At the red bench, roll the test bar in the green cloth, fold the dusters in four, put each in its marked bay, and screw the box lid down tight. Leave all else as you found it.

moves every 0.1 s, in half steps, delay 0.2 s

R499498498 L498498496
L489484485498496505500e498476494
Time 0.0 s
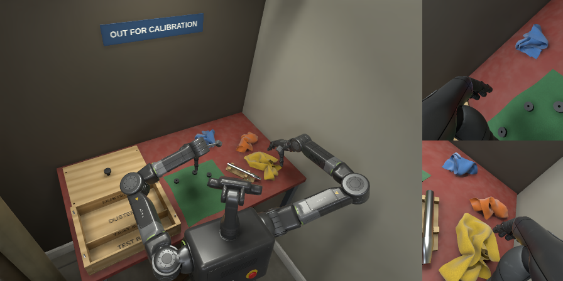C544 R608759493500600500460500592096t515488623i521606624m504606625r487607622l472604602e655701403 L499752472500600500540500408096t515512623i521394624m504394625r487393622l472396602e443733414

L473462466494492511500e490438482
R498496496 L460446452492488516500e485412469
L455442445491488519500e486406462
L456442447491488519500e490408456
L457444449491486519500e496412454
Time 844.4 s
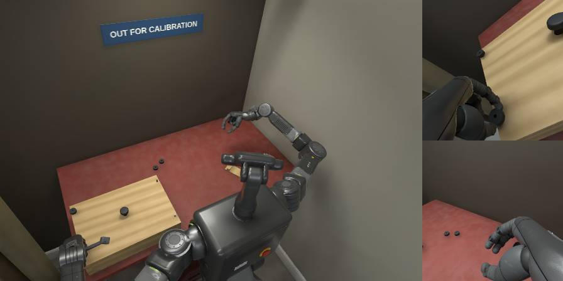C544 R541735515449576460430491571022t515528625i524566625m506566626r490541566l479539560e635719463 L403767360500600501557501418003t501466624i528441626m507455569r490458562l478459555e450702271

Lt505507500i495494500
Lt512508500i489492500
Lt515507500i486494500
Lt511502500i489499500
Lt506494499i495506499
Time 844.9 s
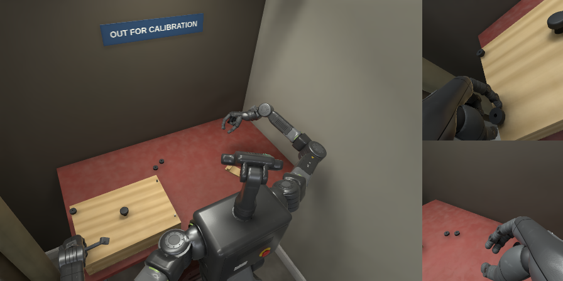C544 R541735514449576460430491571022t515528625i524566625m506566626r490541566l479539560e635719463 L402768359500600501557501418013t504474624i526435625m507455569r490458562l478459555e450702271

Lt503487497i500513497
Lt502485497i502515497
Lt498487497i502514496
Lt497487497
Lt497486497i504514496
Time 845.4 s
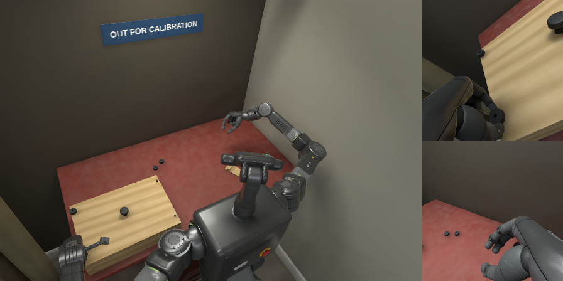C544 R541735515449576460430491571022t515528625i524566625m506566626r490541566l479539560e635719463 L402768359500600501557501418012t515472624i516436625m507455569r490458562l478459555e450702271

Lt497485497
Lt497484497i504515496
Lt499484497i503515495
Lt500484497i502516495
Lt501484497i500516495
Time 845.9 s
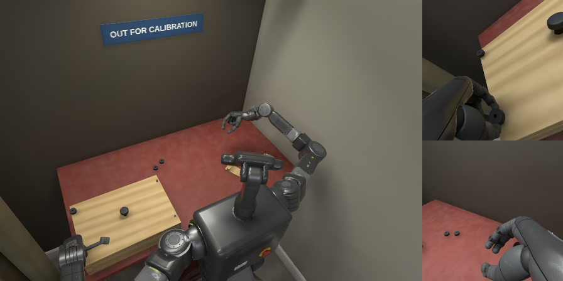C544 R541735515449576460430491571022t515528625i524566625m506566626r490541566l479539560e635719463 L402767360500600501557501418009t508471624i521437626m507455569r490458562l478459555e450702271

Lt503485498
Lt496500500i503502500
Lt495502500i505499500
Lt496503500
Lt501506500i498495499
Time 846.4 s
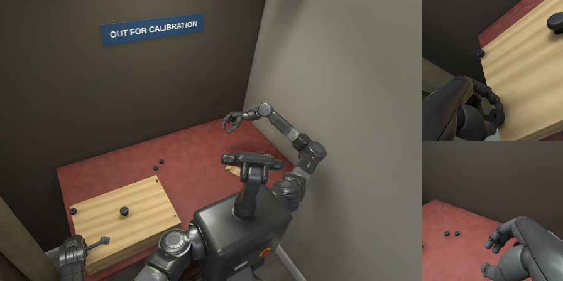C544 R541735515449576460430491571022t515528625i524566625m506566626r490541566l479539560e635719463 L403767360500600501557501418003t502466624i528441626m507455569r490458562l478459555e450702271

Lt509508500i491493500
Lt514508500i486493500
Lt513504500i487497500
Lt508498499i493503499
Lt504490498i498510498
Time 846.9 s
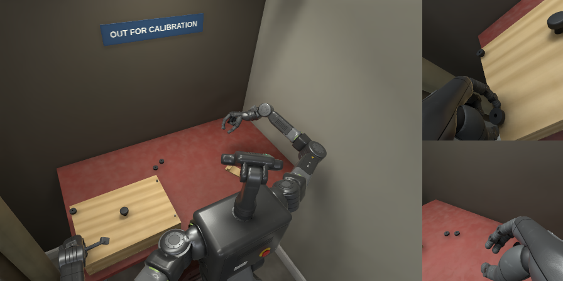C544 R541735514449576460430491571022t515528625i524566625m506566626r490541566l479539560e635719463 L402768359500600501557501418015t507475624i523434625m507455569r490458562l478459555e450702271

Lt502485497i501515497
Lt499487498i502514497
Lt498487497i503514496
hold
Lt498486497i504514496
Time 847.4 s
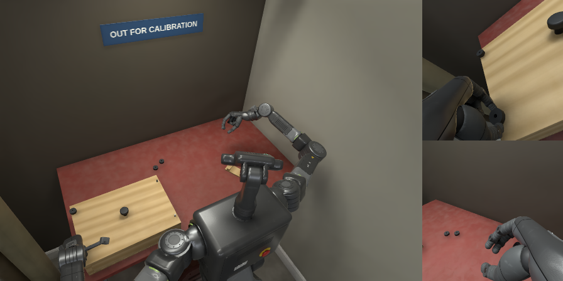C544 R541735515449576460430491571022t515528625i524566625m506566626r490541566l479539560e635719463 L402767360500600501557501418011t514472624i516436625m507455569r490458562l478459555e450702271

Lt497485497i504515495
Lt497484497
Lt499484497i502516495
Lt501484498i501516496
Lt502484498i500516496
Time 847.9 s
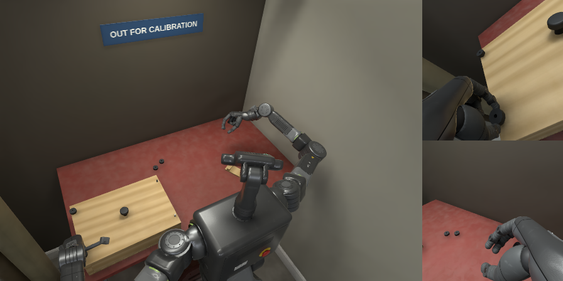C544 R541735515449576460430491571022t515528625i524566625m506566626r490541566l479539560e635719463 L402767360500600501557501418008t507470624i522437625m507455569r490458562l478459555e450702271

Lt496498500i502503500
Lt495501500i503500500
Lt495503500i503499499
Lt499505500i500497499
Lt506507500i494494500
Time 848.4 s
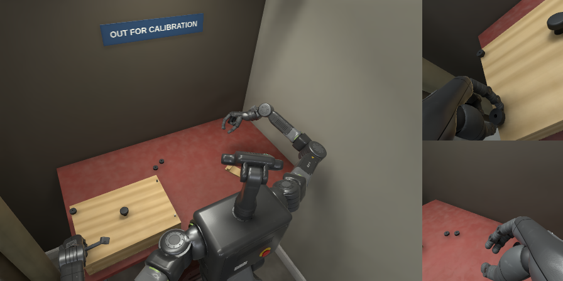C544 R541735515449576460430491571022t515528625i524566625m506566626r490541566l479539560e635719463 L402767360500600501557501418004t500467624i530440626m507455569r490458562l478459555e450702271

Lt513508500i488492500
Lt515507500i486494500
Lt511501499i491500499
Lt505493498i496508498
Lt502486497i500514497
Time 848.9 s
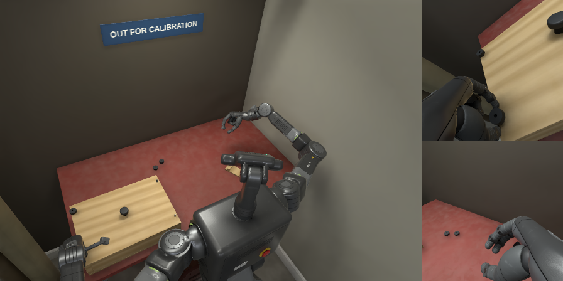C544 R541735515449576460430491571022t515528625i524566625m506566626r490541566l479539560e635719463 L402768359500600501557501418017t510476624i520432625m507455569r490458562l478459555e450702271

Lt501485497i501515497
Lt498487498i502514497
Lt498487497i504514496
Lt497486497
Lt497485497i504515496
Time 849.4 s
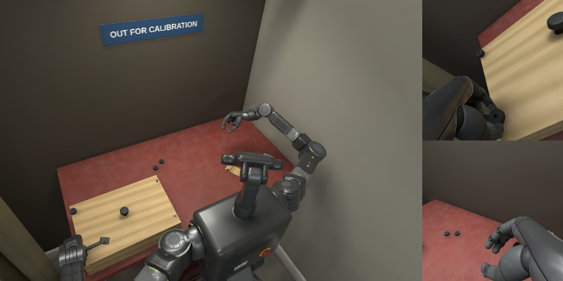C544 R541735515449576460430491571022t515528625i524566625m506566626r490541566l479539560e635719463 L402767360500600501557501418011t514472624i515436625m507455569r490458562l478459555e450702271

Lt497484497i503515495
Lt498484497i503516495
Lt499483497i502517495
hold
Lt503484497i498516495
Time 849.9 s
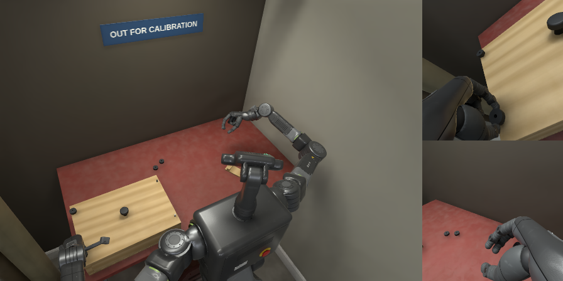C544 R541735515449576460430491571022t515528625i524566625m506566626r490541566l479539560e635719463 L402767360500600501557501418008t507470624i523437626m507455569r490458562l478459555e450702271

Lt496500500i503502500
Lt495502500i505500500
Lt496504500i502498499
Lt503506500i497495499
Lt510508500i490492500
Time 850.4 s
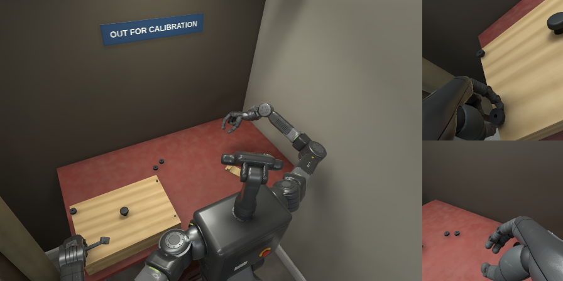C544 R541735515449576460430491571022t515528625i524566625m506566626r490541566l479539560e635719463 L402767360500600501557501418004t500467624i531440626m507455569r490458562l478459555e450702271

Lt515507500i486493500
Lt512504500i488498500
Lt507496499i494505499
Lt503488498i499512498
Lt502485497i501515497
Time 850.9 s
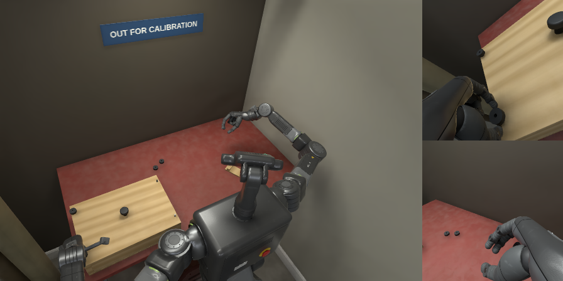C544 R541735515449576460430491571022t515528625i524566625m506566626r490541566l479539560e635719463 L402768359500600501557501418017t512476624i518432625m507455569r490458562l478459555e450702271

Lt498487497i502515496
Lt498487497
Lt498486497i504515496
Lt497486497i504515496
Lt497485497i505515496
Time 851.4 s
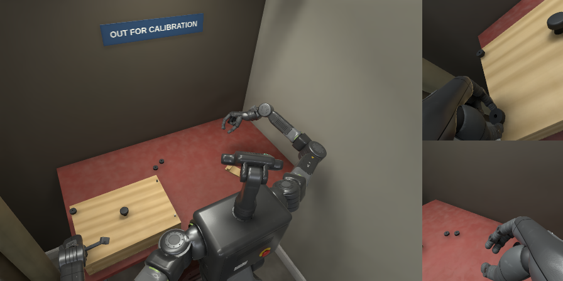C544 R541735515449576460430491571022t515528625i524566625m506566626r490541566l479539560e635719463 L402767360500600501557501418011t513472624i516436625m507455569r490458562l478459555e450702271

Lt497484497i503516495
Lt498483497i502517495
Lt500483497i500517495
hold
Lt497498500i503503499
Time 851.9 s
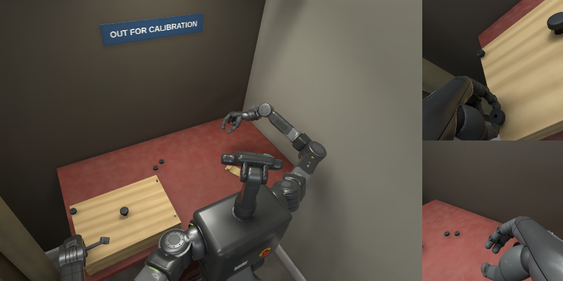C544 R541735515449576460430491571022t515528625i524566625m506566626r490541566l479539560e635719463 L402767360500600501557501418008t505469624i525438626m507455569r490458562l478459555e450702271

Lt495501500i504500499
Lt496503500
Lt501505500i499497500
Lt508508500i492494500
Lt514508500i487493500
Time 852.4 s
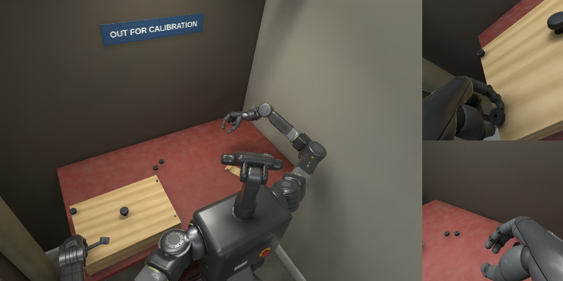C544 R541735515449576460430491571022t515528625i524566625m506566626r490541566l479539560e635719463 L402768359500600501557501418005t498468624i532440625m507455569r490458562l478459555e450702271

L499500503t514506500i487495500
Lt509499500i492501500
Lt504491498i497509498
Lt502485497i501515497
Lt498486497i502515496
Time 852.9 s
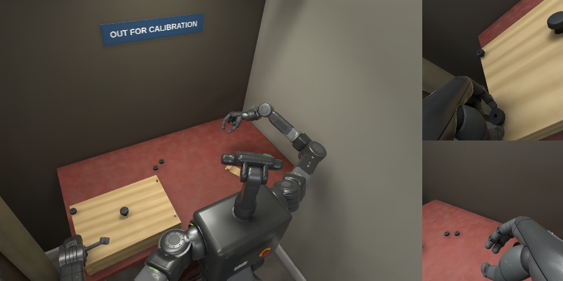C544 R541735515449576460430491571022t515528625i524566625m506566626r490541566l479539560e635719463 L402768360500600501557501418017t514476624i517432625m507455569r490458562l478459555e449702271

Lt498486497
Lt498486497i503514496
Lt498486497i504515496
Lt497485497
Lt497484497i503516495
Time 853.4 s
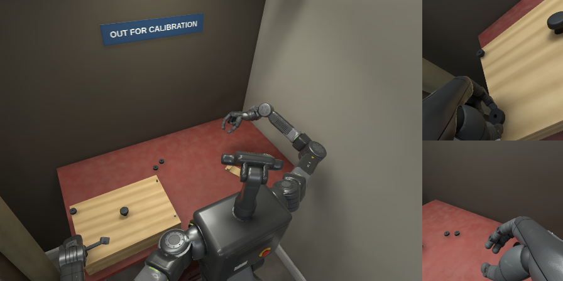C544 R541735515449576460430491571022t515528625i524566625m506566626r490541566l479539560e635719463 L402768360500600501557501418012t512472624i517436625m507455569r490458562l478459555e449702271

Lt498483497i502516495
Lt500483497i502517495
Lt502483497
Lt497497500i503504500
Lt497501501i503501500
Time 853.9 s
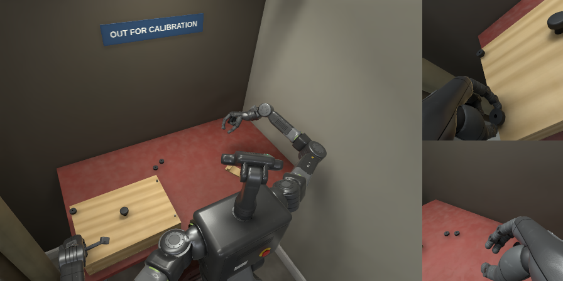C544 R541735515449576460430491571022t515528625i524566625m506566626r490541566l479539560e635719463 L402768360500600501557501418005t503468624i527440625m507455569r490458562l478459555e449702271

Lt496503500i503499499
Lt499504500i501498499
Lt505507500i495494500
Lt512508500i489493500
Lt515507500i486494500
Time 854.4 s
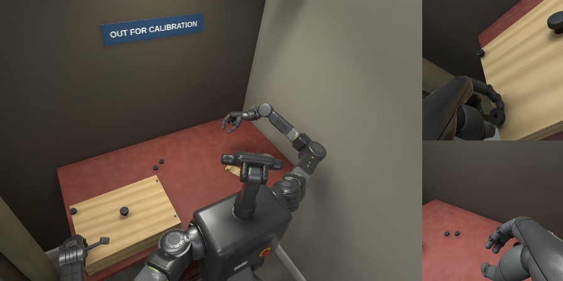C544 R541735515449576460430491571022t515528625i524566625m506566626r490541566l479539560e635719463 L402768360500600501557501418008t498470624i531439625m507455569r490458562l478459555e449702271

Lt511502500i489499500
Lt506494499i495506499
Lt503487498i500513498
Lt502484497i502515497
Lt498486497i502514496
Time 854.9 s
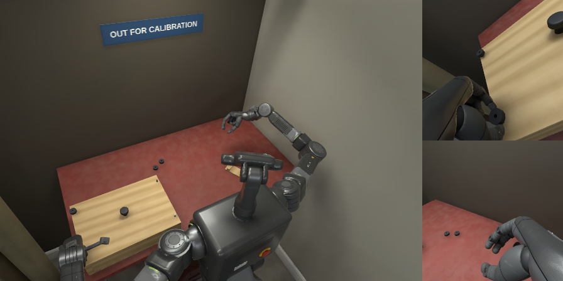C544 R541735515449576460430491571022t515528625i524566625m506566626r490541566l479539560e635719463 L402768360500600501557501418014t514474624i516435625m507455569r490458562l478459555e449702271

Li503514496
Lt497486496
Lt498485496i504515495
Lt498484497i504515495
Lt499483497i504516495
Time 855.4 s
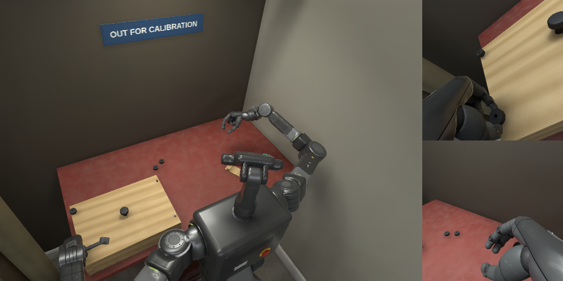C544 R541735515449576460430491571022t515528625i524566625m506566626r490541566l479539560e635719463 L402768360500600501557501418012t511473624i518436626m507455569r490458562l478459555e449702271

Lt500483498
Lt502483498i500516496
hold
Lt497499500i503502500
Lt496503500i504498500
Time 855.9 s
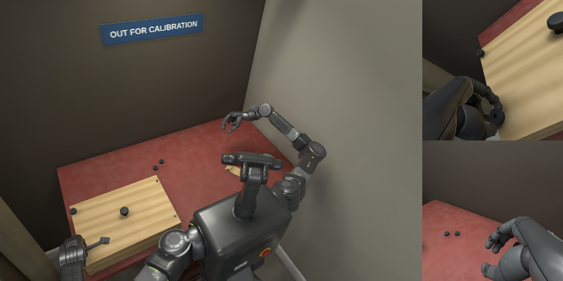C544 R541735515449576460430491571022t515528625i524566625m506566626r490541566l479539560e635719463 L402768360500600501557501418003t502467624i528441626m507455569r490458562l478459555e449702271

Lt497504500i503497500
Lt502506500i498495500
Lt509508500i491493500
Lt514508500i486493500
Lt513504500i487496500
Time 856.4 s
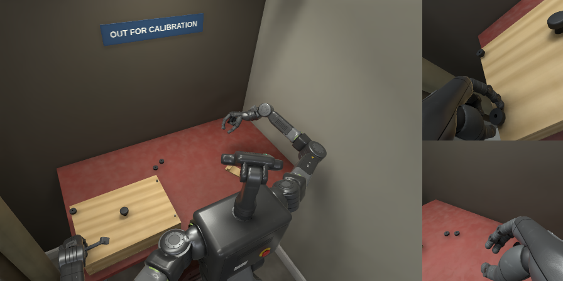C544 R541735515449576460430491571022t515528625i524566625m506566626r490541566l479539560e635719463 L402768360500600501557501418009t500471624i530438626m507455569r490458562l478459555e449702271

Lt508498499i493503499
Lt504490498i498510498
Lt502485497i501515496
Lt498486497i502514496
hold
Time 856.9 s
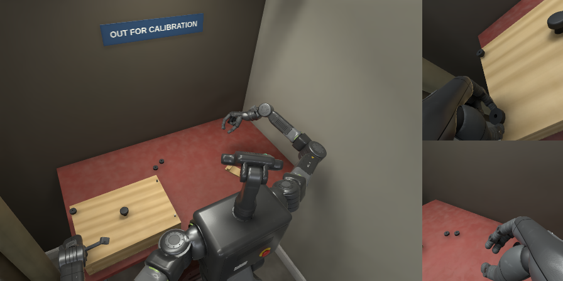C544 R541735515449576460430491571022t515528625i524566625m506566626r490541566l479539560e635719463 L402768360500600501557501418012t515473624i516436625m507455569r490458562l478459555e449702271

Lt497486497i503514496
Li504514496
Lt497485497i504515496
Lt498484497i504515496
Lt499483497i503515495
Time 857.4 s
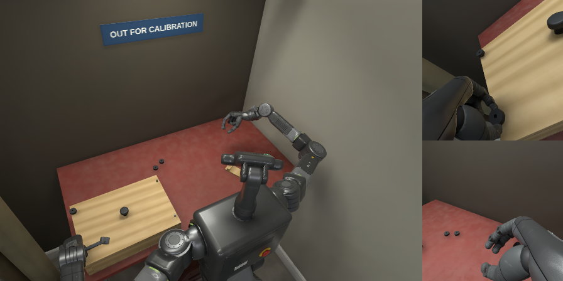C544 R541735515449576460430491571022t515528625i524566625m506566626r490541566l479539560e635719463 L402768360500600501557501418010t510472624i519437625m507455569r490458562l478459555e449702271

Lt500483497i501516495
Lt502484498
Lt497498500i502503500
Lt495501500i503500500
Lt495503500i504498500
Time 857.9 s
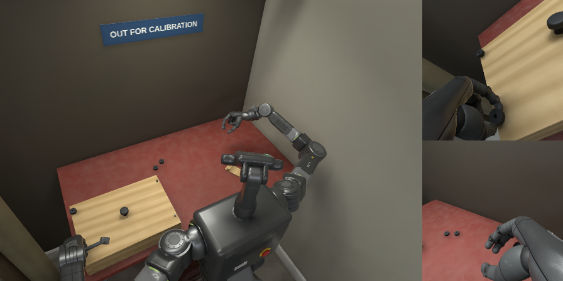C544 R541735515449576460430491571022t515528625i524566625m506566626r490541566l479539560e635719463 L402768360500600501557501418003t502466624i528441625m507455569r490458562l478459555e449702271

Lt499505500i500496500
Lt506507500i494493500
Lt513508500i488493500
Lt515506500i487495500
Lt511501499i491500499
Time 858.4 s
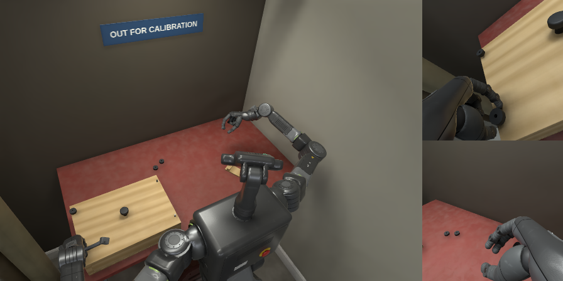C544 R541735514449576460430491571022t515528625i524566625m506566626r490541566l479539560e635719463 L402768360500600501557501418012t502472624i527436626m507455569r490458562l478459555e449702271

Lt505493498i496508498
Lt502486497i500514497
Lt501485498i501514497
Lt498487498i502514497
Lt498487497i503513496
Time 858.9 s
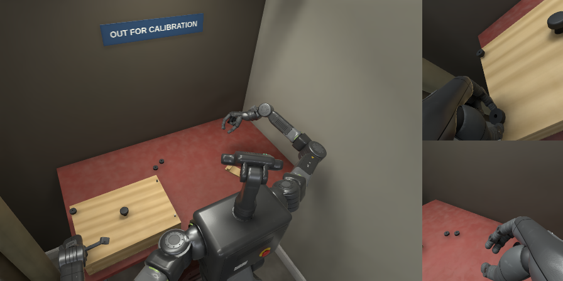C544 R541735515449576460430491571022t515528625i524566625m506566626r490541566l479539560e635719463 L402768360500600501557501418012t515473623i516436625m507455569r490458562l478459555e449702271

Lt497486497i504514496
Lt497485496i504514495
Lt498484497i504515496
Lt498483497
Li501516496
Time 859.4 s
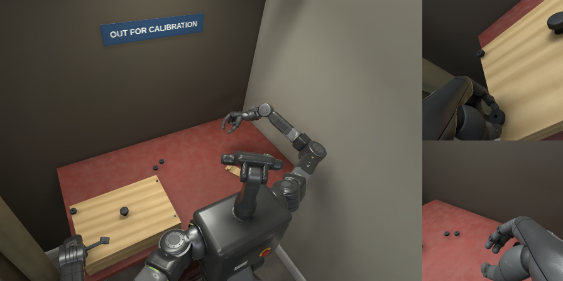C544 R541735515449576460430491571022t515528625i524566625m506566626r490541566l479539560e635719463 L402768360500600501557501418010t509471624i520437625m507455569r490458562l478459555e449702271

Lt501483497i500516495
hold
Lt496499500i504501499
Lt495503500i504498499
Lt497504500i502497500
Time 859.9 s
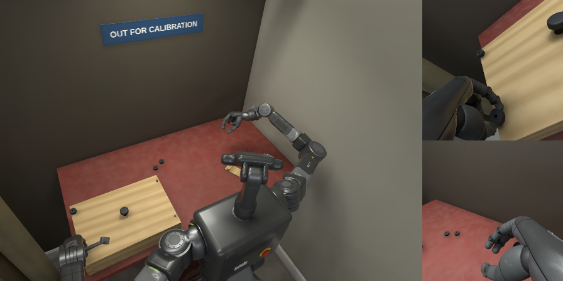C544 R541735515449576460430491571022t515528625i524566625m506566626r490541566l479539560e635719463 L402768360500600501557501418002t502466624i529442625m507455569r490458562l478459555e449702271

Lt503507500i497494500
Lt510508500i489493500
Lt515507500i486493500
Lt512503500i488498500
Lt507496499i494504499
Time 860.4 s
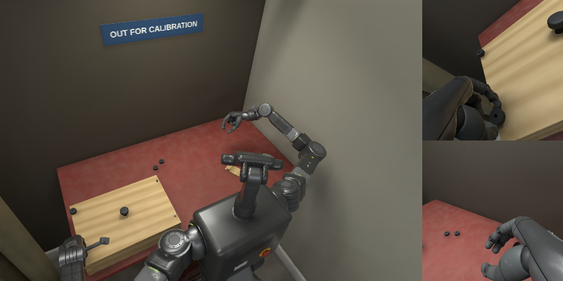C544 R541735514449576460430491571022t515528625i524566625m506566626r490541566l479539560e635719463 L402768360500600501557501418014t505474624i524434625m507455569r490458562l478459555e449702271

Lt503489498i499512498
Lt502485497i502515497
Lt498486497i502515496
Li502514496
Lt498486497i503514496
Lt497485497i504514496
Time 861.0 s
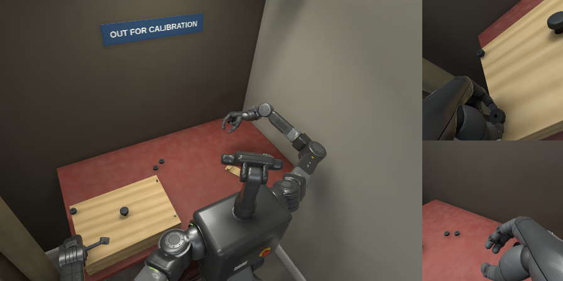C544 R541735515449576460430491571022t515528625i524566625m506566626r490541566l479539560e635719463 L402768360500600501557501418012t514473624i516436625m507455569r490458562l478459555e449702271

Lt497484497i504515496
Lt498484497i504516495
Lt499483497
Lt500483497i500517495
Li498516495
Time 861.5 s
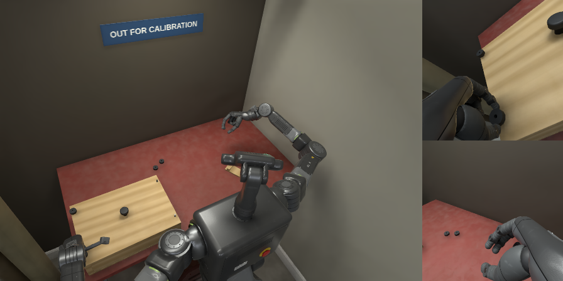C544 R541735515449576460430491571022t515528625i524566625m506566626r490541566l479539560e635719463 L402768360500600501557501418009t507471624i523437626m507455569r490458562l478459555e449702271

Lt496498500i503503500
Lt495501500i504500500
Lt496502500
Lt501505500i499496499
Lt508508500i493493499
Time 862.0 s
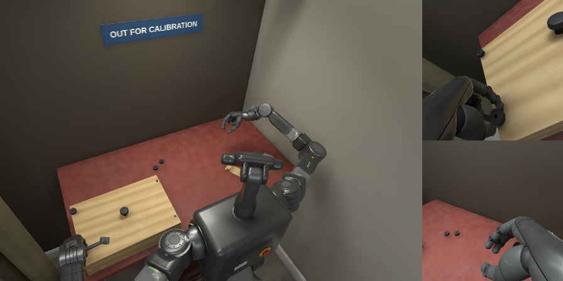C544 R541735515449576460430491571022t515528625i524566625m506566626r490541566l479539560e635719463 L402768360500600501557501418004t500467624i530440626m507455569r490458562l478459555e449702271

Lt513508500i487492500
Lt514506500i487495500
Lt509499500i491502500
Lt505491498i497510498
Lt502485497i501515497
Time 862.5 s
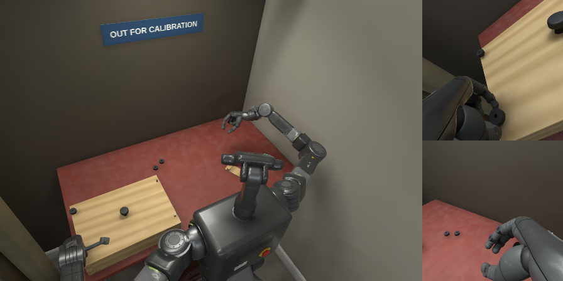C544 R541735515449576460430491571022t515528625i524566625m506566626r490541566l479539560e635719463 L402768360500600501557501418017t511476624i519432625m507455569r490458562l478459555e449702271

Lt498486497i502515497
Lt498486497i503514496
Lt498486497i503514496
L500500500t498485496i504515495
Lt497485496i504515495
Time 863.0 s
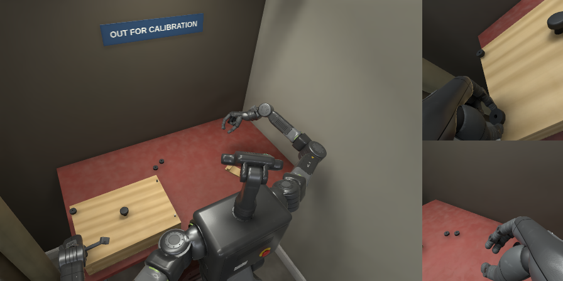C544 R541735515449576460430491571022t515528625i524566625m506566626r490541566l479539560e635719463 L402768360500600501557501418012t513473624i516436625m507455569r490458562l478459555e449702271

Lt497484497
Lt498483497i502516495
Lt500483498i501516496
Lt502483498i500517496
Lt497497500i503505499
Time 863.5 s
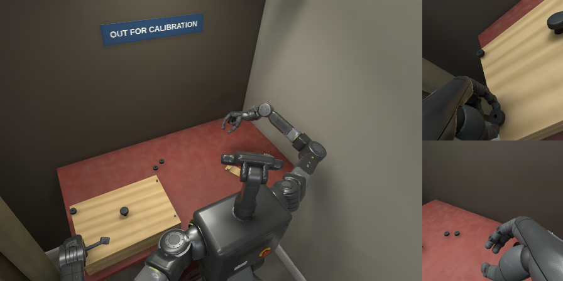C544 R541735515449576460430491571022t515528625i524566625m506566626r490541566l479539560e635719463 L402768360500600501557501418008t505469624i524438626m507455569r490458562l478459555e449702271

Lt496500500i503502499
Lt496502500i504499499
Lt499504500i501498499
Lt505507500i495495500
Lt512508500i489493500
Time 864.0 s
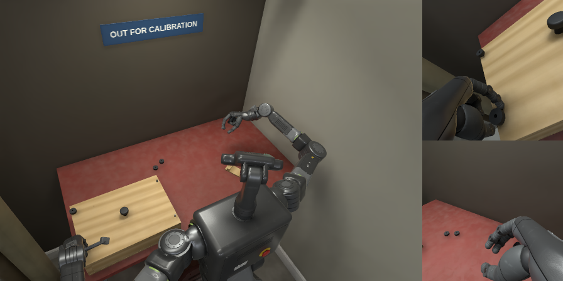C544 R541735515449576460430491571022t515528625i524566625m506566626r490541566l479539560e635719463 L402768360500600501557500418005t498468624i532440625m507455569r490458562l478459555e449702271

Lt515507500i486494500
Lt511502500i489498500
Lt506495499i495506499
Lt503487498i500513498
Lt502485497i502515497
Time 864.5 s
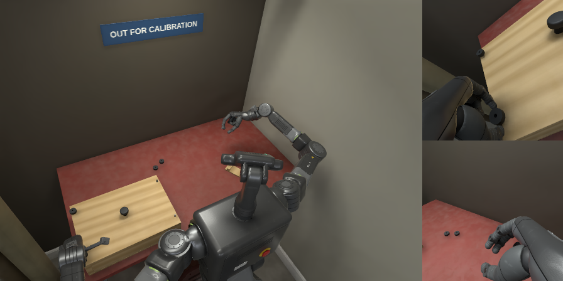C544 R541735515449576460430491571022t515528625i524566625m506566626r490541566l479539560e635719463 L402768359500600501557501418017t514476624i516433625m507455569r490458562l478459555e449702271

Lt498486497i502515496
hold
Lt497486496i503515495
Lt498485496i505515495
Lt498484497
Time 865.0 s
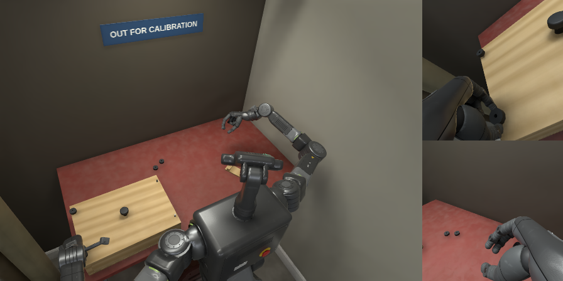C544 R541735515449576460430491571022t515528625i524566625m506566626r490541566l479539560e635719463 L402768360500600501557501418012t512473624i516436625m507455569r490458562l478459555e449702271

Lt499483497i504516495
Lt500483498i502516496
Lt501483498i500516496
Li497515496
Lt497500500i502501500
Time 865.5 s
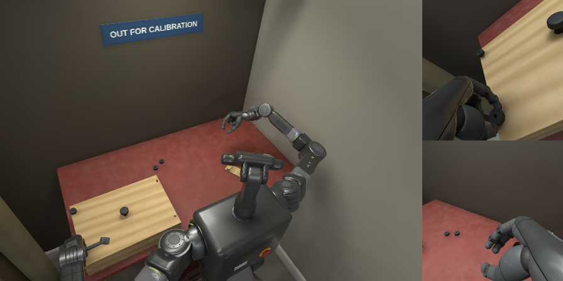C544 R541735515449576460430491571022t515528625i524566625m506566626r490541566l479539560e635719463 L402768360500600501557501418005t503468624i527440626m507455569r490458562l478459555e449702271

Lt496503500i504499499
Lt497504500i504498499
Lt502506500i499495500
Lt509508500i491493500
Lt514508500i486493500
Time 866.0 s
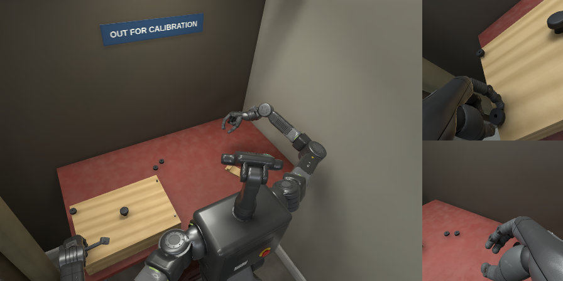C544 R541735515449576460430491571022t515528625i524566625m506566626r490541566l479539560e635719463 L402768359500600501557501418006t498469624i532440625m507455569r490458562l478459555e449702271

Lt513504500i487497500
Lt508498499i493503499
Lt504490498i498510498
Lt502485497i501515497
Lt499486497i502514496
